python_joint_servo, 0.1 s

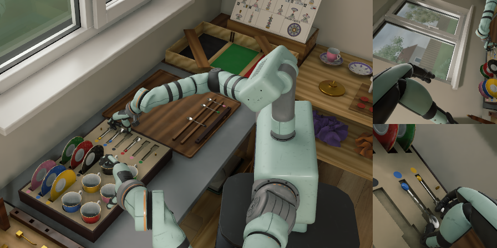R joints 54 61 -47 90 62 -74 78, 614 -320 48, 0 0 -100, 98 -22 0, 15, tips 14 20 90, 14 59 91, 6 36 62. L joints 33 85 23 109 137 -72 -16, 471 310 451, 59 -26 -77, -30 81 -50, 81, tips 13 10 103, 18 -89 104, 3 -90 105. Torso joints 195. Camera 241 1026 1259, 7 -77 -64, -99 -15 7
right.servo_j([0.940, 1.060, -0.829, 1.578, 1.081, -1.294, 1.360])
right.gripper.move(0.015)
right.move_thumb(0.014, 0.020, 0.090)
right.move_index(0.014, 0.059, 0.091)
right.move_middle(0.006, 0.036, 0.062)
left.servo_j([0.577, 1.488, 0.395, 1.896, 2.397, -1.262, -0.279])
left.gripper.move(0.081)
left.move_thumb(0.013, 0.010, 0.103)
left.move_index(0.018, -0.089, 0.104)
left.move_middle(0.003, -0.090, 0.105)
torso.move(0.195)

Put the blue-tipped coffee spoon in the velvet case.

right.gripper.move(0.008)
right.move_thumb(0.014, 0.024, 0.089)
right.move_index(0.014, 0.056, 0.090)
right.move_middle(0.006, 0.037, 0.060)
left.move_middle(0.003, -0.089, 0.105)
